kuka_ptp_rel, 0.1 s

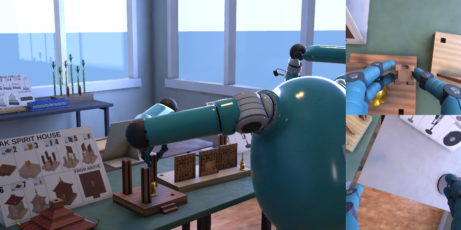R joints 70 111 -41 125 -84 84 -81, 392 -412 326, 35 -16 -92, 45 -84 31, 126, tips 0 -75 146, 12 74 147, -12 74 147. L joints 61 65 -46 115 -121 86 -30, 510 247 147, 40 2 -92, 3 -100 -1, 26, tips 0 22 146, 12 -21 147, -12 -20 147. Torso joints 473. Camera -867 1232 638, 77 -61 -18, -62 -78 -1

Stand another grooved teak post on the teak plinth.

L: GRIP(34.9)
L: SET_middle({middle_x 0.0, middle_y -1.3, middle_z 0.0})
